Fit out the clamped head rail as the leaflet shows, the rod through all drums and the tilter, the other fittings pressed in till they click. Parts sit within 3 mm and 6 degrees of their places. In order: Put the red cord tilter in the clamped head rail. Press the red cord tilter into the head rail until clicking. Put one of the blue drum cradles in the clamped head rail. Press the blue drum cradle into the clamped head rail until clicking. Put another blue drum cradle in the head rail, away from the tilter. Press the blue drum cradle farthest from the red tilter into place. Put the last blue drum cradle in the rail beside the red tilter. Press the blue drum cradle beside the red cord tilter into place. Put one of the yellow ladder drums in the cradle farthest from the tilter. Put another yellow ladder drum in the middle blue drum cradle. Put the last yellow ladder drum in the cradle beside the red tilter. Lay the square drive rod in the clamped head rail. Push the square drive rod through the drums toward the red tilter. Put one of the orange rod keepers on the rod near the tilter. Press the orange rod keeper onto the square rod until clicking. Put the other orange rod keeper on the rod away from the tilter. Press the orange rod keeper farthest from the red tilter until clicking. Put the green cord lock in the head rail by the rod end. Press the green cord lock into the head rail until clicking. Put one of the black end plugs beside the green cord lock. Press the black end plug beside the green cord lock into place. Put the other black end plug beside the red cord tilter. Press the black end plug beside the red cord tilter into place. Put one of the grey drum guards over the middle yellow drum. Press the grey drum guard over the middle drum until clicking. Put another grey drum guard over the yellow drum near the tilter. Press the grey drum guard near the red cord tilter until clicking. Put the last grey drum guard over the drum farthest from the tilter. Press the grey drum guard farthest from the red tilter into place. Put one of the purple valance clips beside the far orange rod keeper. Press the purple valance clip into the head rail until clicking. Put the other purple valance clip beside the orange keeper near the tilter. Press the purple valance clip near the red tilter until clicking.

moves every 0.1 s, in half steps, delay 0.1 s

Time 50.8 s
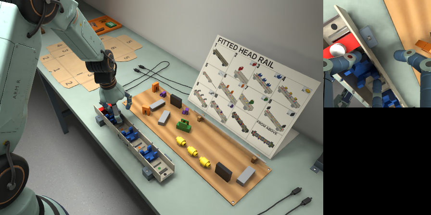C542 R454676438510599508594493466064t500462646i535520646m464521646e432544383

R504464502493470504500t500492501
R513474503488444510500t500496501
R518486500486430514500t500501500
R519502498487428516500t500507500
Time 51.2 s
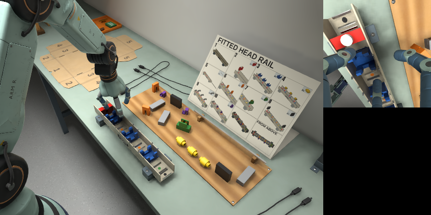C542 R455669438505600505599495488071t500451647i535520646m464521646e432542380

R515522496491440515500t500507500
R512536495496458511500t500505500
R506542498498480504500t500503500
R502544499498494501500
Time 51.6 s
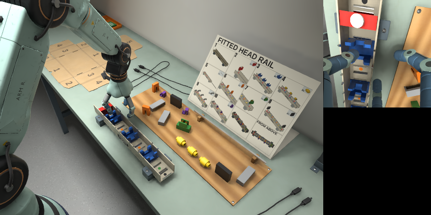C542 R458672437494600498595506532067t500458647i535520646m464521646e437547384

R500534500
R501522502
R500516500
R500520500
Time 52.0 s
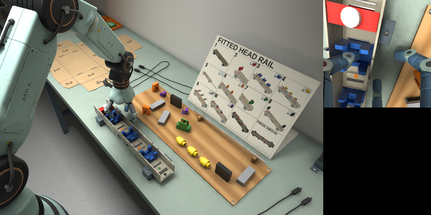C542 R458680437493600497594507534066t500459647i535520646m464521646e439551387

R500526500
R500532500
R500536500t500500501
R500538500t500500502
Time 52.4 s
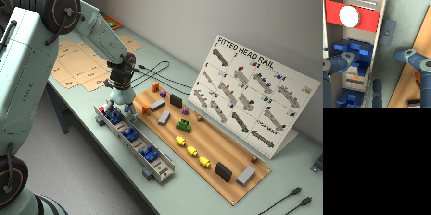C542 R458680437491600497593510534066t500459645i535520646m464521646e440552388

hold
Rt500499503
Rt500499504
hold
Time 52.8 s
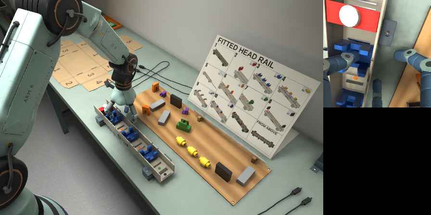C542 R458681437488599496593512535066t500460644i535520646m464521646e441553389

R500530500t500503503i496498500m504497500
R500512500t500503502
R500490500t500503501i496498500m504498500
R500468500t500505500i496498500m504498500
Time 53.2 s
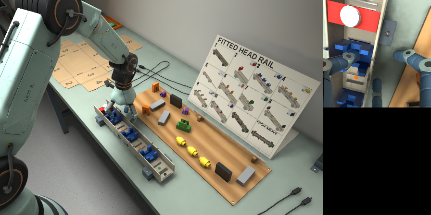C542 R458680437489599496593512534061t500460646i533519647m467519647e441552388

R503448497t500503500i499500500m501500500
R520442486502498496500t500510498i489493497m512493497
R544446474502494499500t500503500i499499500m502499500
R569466458498488501500t500510497i488493496m512493496
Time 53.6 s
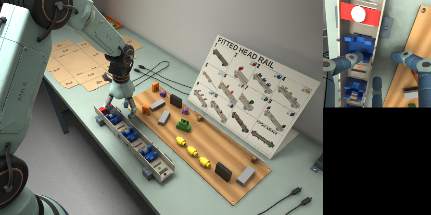C542 R460671436493600498593507535051t500466646i529517646m471517646e438546382

R590486446497484503500t500498501i504502501m496502501
R604496440497480503500t500497501m496502501
R604500437497478503500
R604502437497476503500i503502501
